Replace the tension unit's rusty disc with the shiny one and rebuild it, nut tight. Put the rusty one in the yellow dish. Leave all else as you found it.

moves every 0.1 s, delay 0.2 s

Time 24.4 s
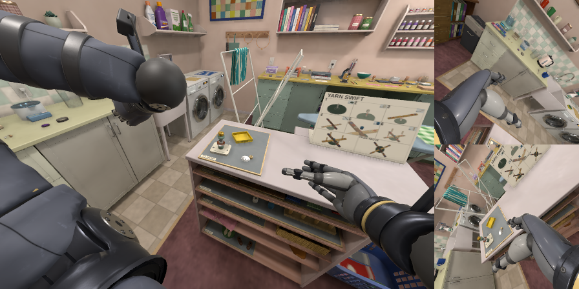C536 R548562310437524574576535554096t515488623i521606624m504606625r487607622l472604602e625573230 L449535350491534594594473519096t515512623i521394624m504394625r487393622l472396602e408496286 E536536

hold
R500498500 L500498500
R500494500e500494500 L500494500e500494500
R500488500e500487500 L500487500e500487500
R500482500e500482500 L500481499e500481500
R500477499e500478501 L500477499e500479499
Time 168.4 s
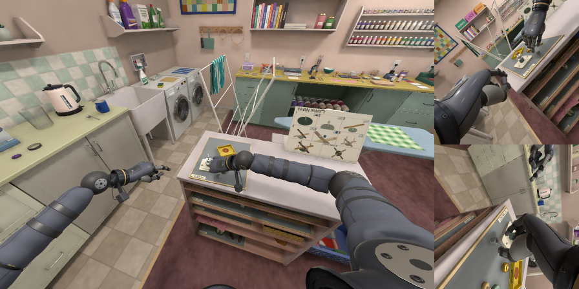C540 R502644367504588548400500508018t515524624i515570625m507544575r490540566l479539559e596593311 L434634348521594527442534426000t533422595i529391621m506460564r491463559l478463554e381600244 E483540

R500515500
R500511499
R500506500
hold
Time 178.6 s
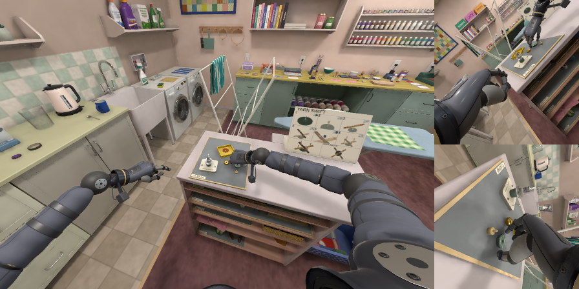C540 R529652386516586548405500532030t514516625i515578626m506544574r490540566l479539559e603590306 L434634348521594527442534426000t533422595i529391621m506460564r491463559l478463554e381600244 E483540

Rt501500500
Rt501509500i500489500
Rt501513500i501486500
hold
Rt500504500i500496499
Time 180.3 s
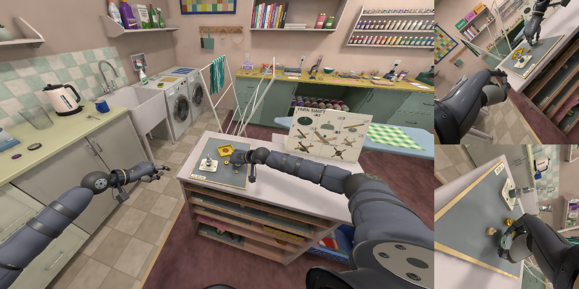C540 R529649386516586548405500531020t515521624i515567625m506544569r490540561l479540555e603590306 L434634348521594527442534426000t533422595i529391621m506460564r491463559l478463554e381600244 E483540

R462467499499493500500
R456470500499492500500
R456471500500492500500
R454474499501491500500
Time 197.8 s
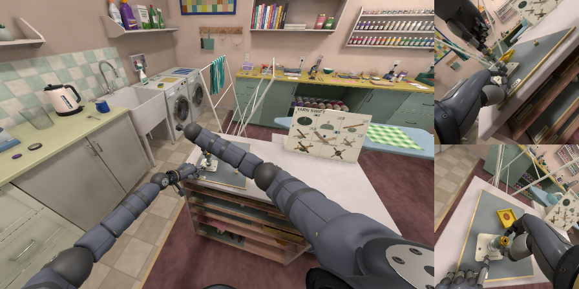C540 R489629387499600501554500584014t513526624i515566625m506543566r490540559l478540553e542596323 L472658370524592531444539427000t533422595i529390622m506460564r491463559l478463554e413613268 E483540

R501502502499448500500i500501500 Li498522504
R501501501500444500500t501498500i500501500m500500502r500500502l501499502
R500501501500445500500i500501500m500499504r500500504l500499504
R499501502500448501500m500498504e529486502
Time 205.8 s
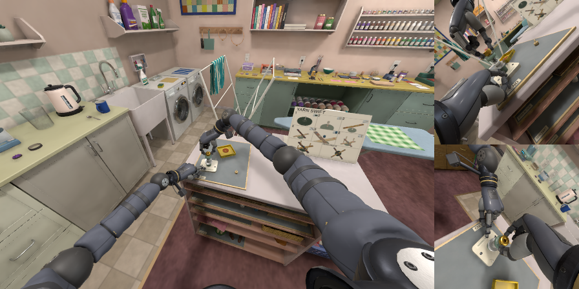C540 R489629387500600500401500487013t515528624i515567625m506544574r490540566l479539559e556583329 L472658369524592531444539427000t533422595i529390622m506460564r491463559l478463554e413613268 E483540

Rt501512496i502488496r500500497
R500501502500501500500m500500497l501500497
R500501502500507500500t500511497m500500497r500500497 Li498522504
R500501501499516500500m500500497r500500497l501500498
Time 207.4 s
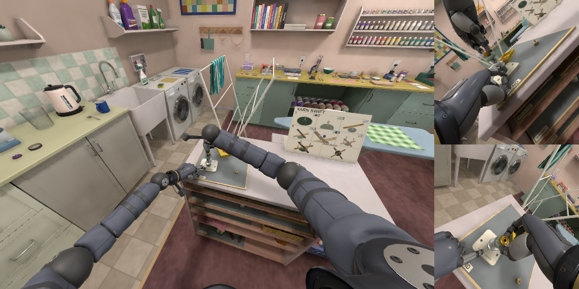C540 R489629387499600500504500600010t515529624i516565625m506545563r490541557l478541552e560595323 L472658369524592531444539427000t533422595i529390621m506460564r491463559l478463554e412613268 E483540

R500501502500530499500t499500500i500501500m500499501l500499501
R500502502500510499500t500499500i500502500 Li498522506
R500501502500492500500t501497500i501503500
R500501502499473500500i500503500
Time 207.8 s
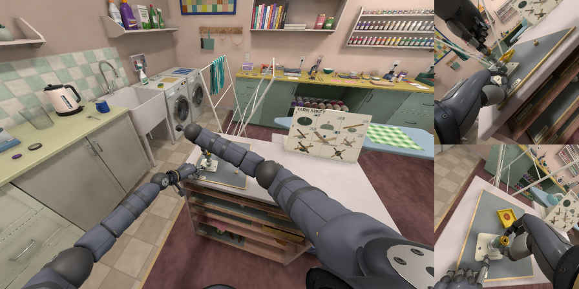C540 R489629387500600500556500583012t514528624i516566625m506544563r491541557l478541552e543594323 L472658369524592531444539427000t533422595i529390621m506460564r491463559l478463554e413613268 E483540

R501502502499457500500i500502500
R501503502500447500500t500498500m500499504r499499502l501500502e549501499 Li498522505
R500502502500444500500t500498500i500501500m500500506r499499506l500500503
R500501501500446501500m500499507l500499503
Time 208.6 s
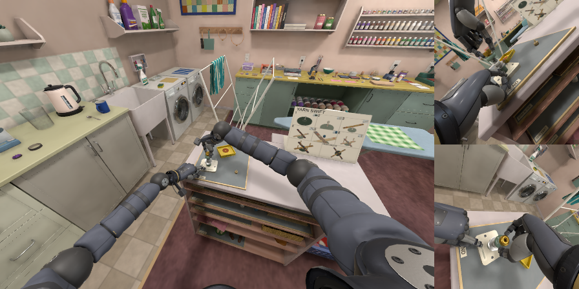C540 R489630387501600500439500579018t515524624i515570625m507543572r490540562l479539556e568593323 L472658369524592531444539427000t533422595i529390622m506460564r491463559l478463554e412613268 E483540

R499500503500455501500r500500502
R499501502500455501500r500500502l500500501
R499501501500460501500t500504500i500496500
R499501501500470501500
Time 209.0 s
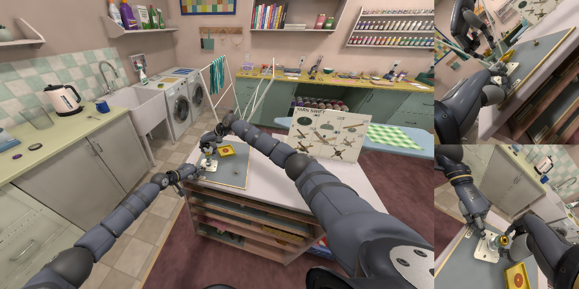C540 R489629387501600500403501524019t515523624i515571625m507544574r490540565l479539558e566588326 L472658369524592531444539427000t533422595i529390622m506460564r491463559l478463554e412613268 E483540

Rt500504500 Li498521504
R500501502500504500500t500504500i500496500
R501502503500522499500t500499500i500499500
R501502502500537499500t500503499i500497499m500500499r500500499l500501500
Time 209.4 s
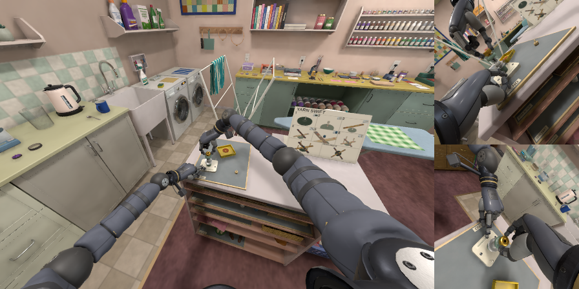C540 R489629387499600500400499490014t515527624i515567625m507544574r490540566l479538559e556584328 L472658369525592531444539427000t533422595i529390621m506460564r491463559l478463554e413613267 E483540

R500502501500544500500t501507498i501493498m500500497r500500497l500501498
R500501501500546501500t501512497i502489497l501500497
R500501502499546501500m500500497r500500497l501501497
R499501502499546500500i501489497m500500497r500500497l501501498
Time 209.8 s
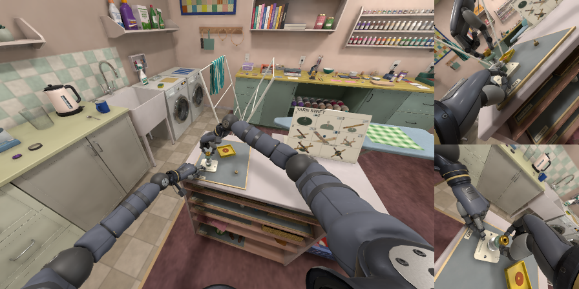C540 R489630387500600500410500543011t515529624i515566625m507544573r490540564l478539558e567589325 L472658369524592531444539427000t533422595i529390621m506460564r491463559l478463554e412613268 E483540

R499501502500548500500m500500497r500500497l501501498
R499501502500551500500m500500497r500500497l500500498 Li498522505
R499501502499554500500t502511497m500500497r500500497l500500498
R499501503499555499500
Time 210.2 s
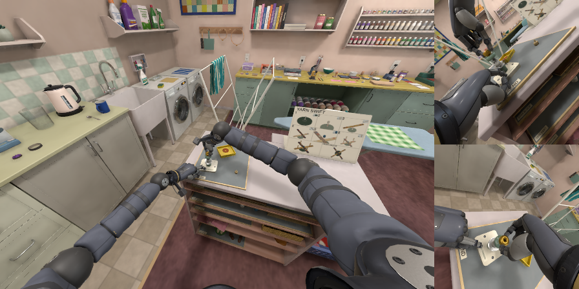C540 R489630387500600500459500591010t514529624i515565625m507544569r490540561l479540555e569592324 L472658369524592531444539427000t533422595i529390621m506460564r491463559l478463554e412613268 E483540

R499501503500555499500m500500497r500501497l500501498
R500501502500549499500t501506499i501495499m500500499r500500499l500500499
R500501502500535499500t500501500i500501500m500500501r500500501l500500501 Li498522506
R500501502499517499500t501499500i500502500
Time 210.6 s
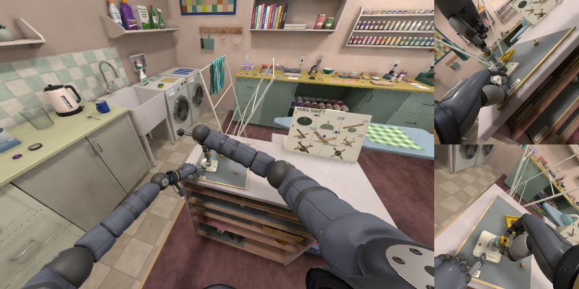C540 R489629387499600500536500593010t514529624i515564624m507544566r490541558l479541553e552595324 L472658370524592531444539427000t533422595i529390621m506460564r491463559l478463554e412613268 E483540

R500501502499498499500t501498500i500503500e502496502 Li498522506
R501502502499479500500i500502500e523500503
R501502502499461500500 Li498522505
R501503502500449500500 Li498521505
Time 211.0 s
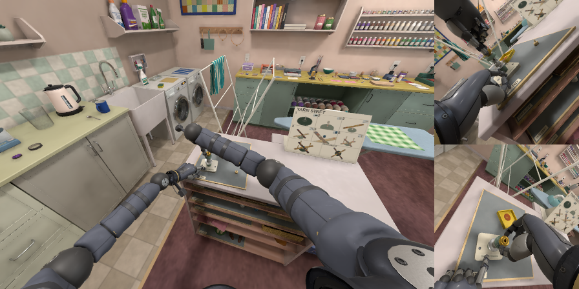C540 R489629387500600500550500587014t514527624i515567625m507544567r490540559l478540554e544593324 L472658369524592531444539427000t533422595i529390621m506460564r491463559l478463554e413613268 E483540

R500502502500445500500
R500502501500445501500e541493498 Li498522505
R499501502500447501500i500499500
R500500502500450501500t500498500i500501500m500500503r500500502l500500502e521485503
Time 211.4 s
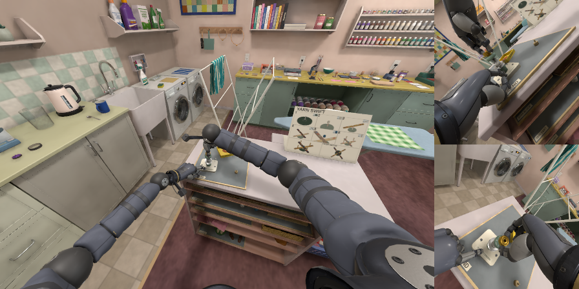C540 R489629387501600500479500598015t514526624i515568625m507544567r490540559l478540554e561594324 L472658369524592531444539427000t533422595i529390622m506460564r491463559l478463554e412613268 E483540

R500500502499453501500m500499505
R500500503500456501500i500502500m500500502l500500503
R499501503500456501500t501498500m499500502r500500502
R499501502500455501500m499500502r500500502
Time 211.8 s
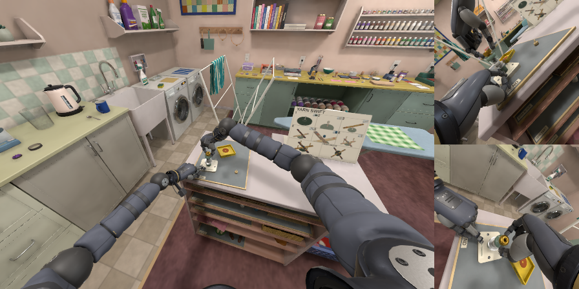C540 R489629387501600500419501559017t514525624i515569625m507543571r490540561l478540556e571589325 L472658369524592531444539427000t533422595i529390622m506460564r491463559l478463554e412613268 E483540

R499501502500457501500t501504501i500497501m500500504r500500504l501499503 Li499521504
R499501502500466501500i500497501m500500503
R499501502500477500500
R500502501500489500500t500502499i500498499
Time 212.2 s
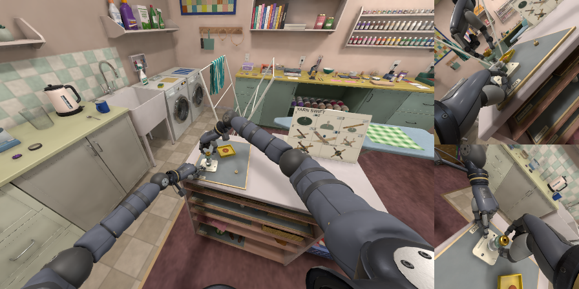C540 R489629387499600500400499500016t515525624i515569625m506543573r490540564l479540558e562585328 L472658369524592531444539427000t533422595i529390621m506460564r491463559l478463554e412613268 E483540

R500501501500496500500t500506498i500493498m500500499l500500499 Li498521505
Rt500512497i501489497m500500497r500500497l500500497
Rt501513497i502487497
R500501502500503499500m500500497
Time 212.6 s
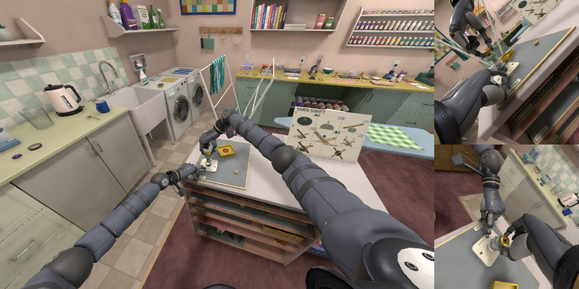C540 R489629387499600500401499485011t515528624i515566625m506544574r490540565l479539559e555583329 L472658369524592531444539427000t533422595i529390621m506460564r491463559l478463554e412613268 E483540

R500501502500510499500m500500497r500500497l501501498
R501502502500518500500m500500497l501501498
R501502502500530500500m500500497r500500497l501501498
R501502502499540500500m500500497r500500497l500500498
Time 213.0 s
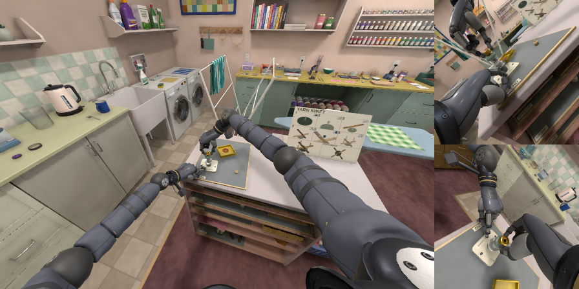C540 R489629387500600500400500495010t515529624i516565625m506544570r490540562l479540556e557584329 L472658369524592531444539427000t533422595i529390621m506460564r491463559l478463554e413613268 E483540

R500502502499544500500e524515489
R500502502500545500500m500500497r500501497l500500498e513517490 Li497522506
R500501502500546500500
R500501502500548500500
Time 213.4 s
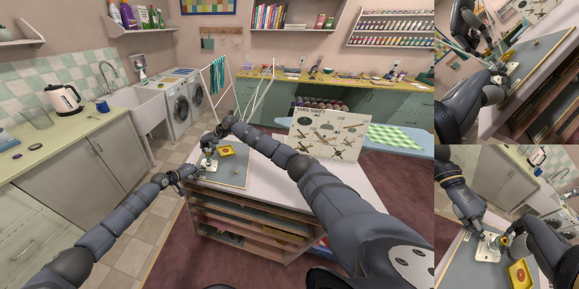C540 R489629387500600500414500550010t515529624i516565625m506544566r491540559l479540554e568589325 L472658370524592531444539427000t533422595i529390621m506460564r491463559l478463554e412613268 E483540

R500502502500549500500m500501498r499501499l500501499
R500502502499552500500 Li498522505
R500502503499555500500
R500502503500556499500t503512497r500502499l500501499
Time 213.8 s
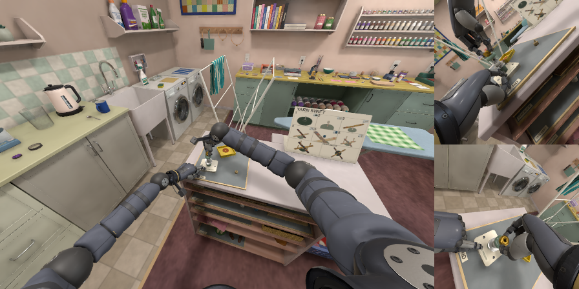C540 R489629387499600500467500594010t515530624i516565625m506544564r490541557l479541552e567594323 L472658369524592531444539427000t533422595i529390622m506460564r491463559l478463554e412613268 E483540

R500501502500554499500t502510497i500491497r500501499
R500501502500542499500t500504499i500497499e459493501
R500502502500526499500t499500500i500501500r500499501l500499501
R501502502499506499500t500498500i501502500r500499501
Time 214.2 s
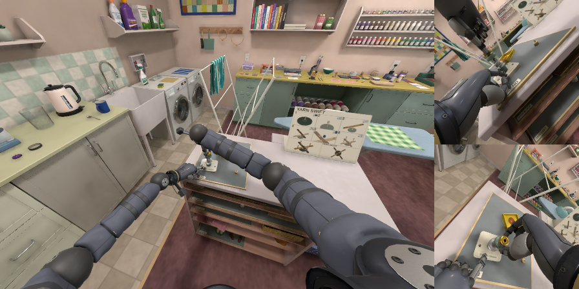C540 R489629387499600500544500590011t515529624i516565625m506545563r490543556l478542551e549596323 L472658369524592531444539427000t533422595i529390622m506460564r491463559l478463554e413613268 E483540

R501501502499488500500t501497500i501504500
R500501503500469500500t500497500i500504500
R500502502500454500500i500502501
R500502502500446500500i500501500e550500499
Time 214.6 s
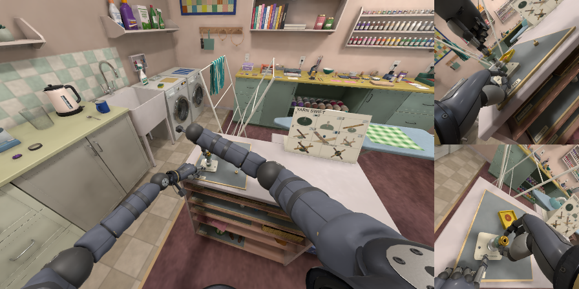C540 R489630387500600500545500589015t515526624i517568625m506545563r490541557l478541552e545595323 L472658369524592531444539427000t533422595i529390622m506460564r491463559l478463554e413613268 E483540

R500501502500444501500t500498500m500499504r500499502l501499502
R500501501499446501500i499501500m500499507r500499506l501498503
R499501501500448501500m500498507l501498503e527487502 Li498521504
R499501502500451501500m500500506l501498503
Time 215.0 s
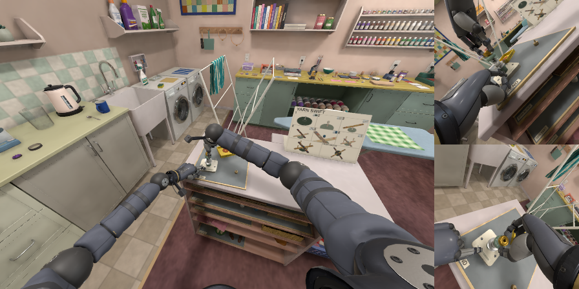C540 R489630387501600500469500595018t515524624i516569625m506544565r490541558l478540553e563595323 L472658369524592531444539427000t533422595i528390622m506460564r491463559l478463554e412613268 E483540

R500500503500454501500m500500505r500500502l501499503 Li499521504
R499500503500455501500m500500502r500500502l500500502
R499500502500455501500m500500502r500500502l500500502
R499501501499455501500t500502500i499497500r500500503l500501502 Li498522505
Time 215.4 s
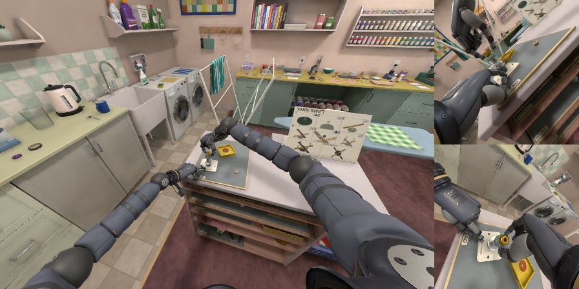C540 R489630387501600500414501552019t515523624i515571626m507543573r490540563l479538557e570590324 L472658369524592531444539427000t533422595i529390621m506460564r491463559l478463554e412613268 E483540

R499501502500462501500t500505500i499494500r500500502 Li498522505
R499501502500472501500t500505500i500494500
R500502501500490500500t500505500
R500501501500508500500t501503499i501494498r500500499
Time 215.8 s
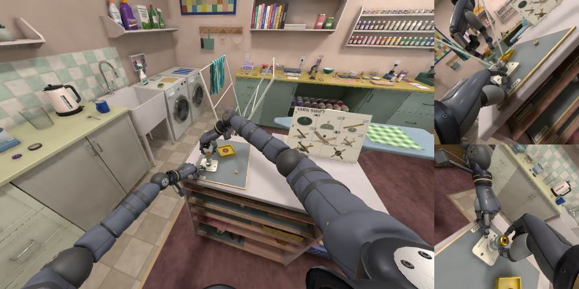C540 R489629387500600500400500495014t515526624i515567626m507543574r490540566l479539559e559586328 L472658369524592531444539427000t533422595i529390621m506460564r491463559l478463554e412613267 E483540

R501502502500525499500t501508498i501491498m500500498r500500497l500500498
R501502502500538499500t501508497i501490497m500500497l501500497
R501501502500545500500t501508498m500500497r500500497
R500501502500546500500t501509498i502489497m500500497r500500497l501501497
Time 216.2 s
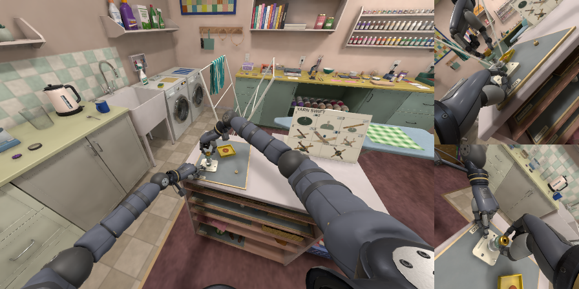C540 R489629387500600500401500514010t515529624i515565625m507543573r490540564l479539558e561586327 L472658369524592531444539427000t533422595i529390621m506460564r491463559l478463554e412613268 E483540

R500501502500546500500t501510497i502488496m500500497r500500497 Li498522506
R500501502500547500500m500500497r500500497l500500498
R500501501500548500500m500500497r500500497l500500498
R500501502500551500500m500500497l500500498
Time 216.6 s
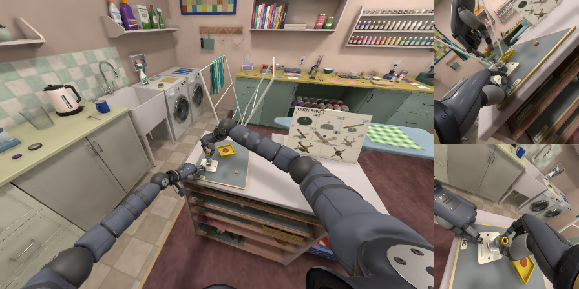C540 R489630387500600500432500573010t515529624i516564625m507543569r490540561l479540555e570590324 L472658369524592531444539427000t533422595i529390621m506460564r491463559l478463554e412613268 E483540

R500501502500554500500t502510498m500500497r500501497l500501498
R500501502500555500500
R499501502499555499500i501489497m500500498
R499501502499546499500t501505499i501495499m500500499r499500500
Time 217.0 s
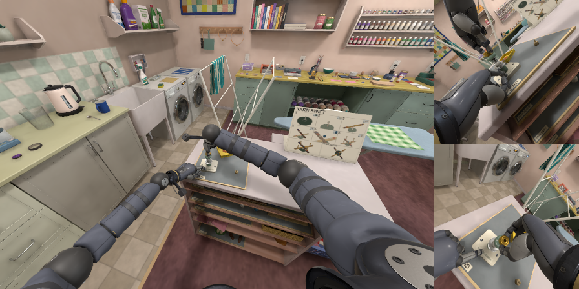C540 R489630387499600500502500600010t515529624i516564625m507543566r491541558l479540552e562594324 L472658369524592531444539427000t533422595i529390622m506460564r491463559l478463554e412613268 E483540

R499501501500532499500t500500499i500501500m500500501r500499501l500499501
R500501502500513499500t500499500i500502500 Li497522505
R500501502500494500500t500497500i500503500
R501501502499474500500e527501502
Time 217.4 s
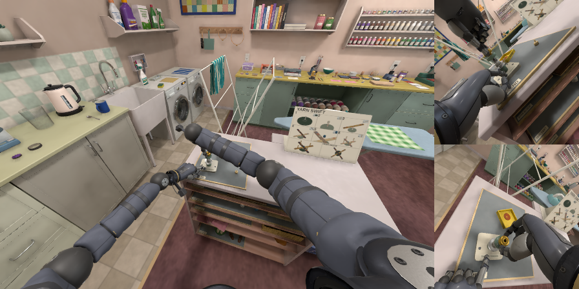C540 R489629387500600500556500583012t514528624i515565625m507543565r490540558l479540552e544594324 L472658369524592531444539427000t533422595i529390622m506460564r491463559l478463554e413613268 E483540

R501502502499458500500i500502500
R500502502500448500500i500502500m500500503r500500502l500500502
R500502501500444500500t501499500m500500505e547496498 Li498522504
R500501502500445501500t501498500i500502500m500500506r500501504
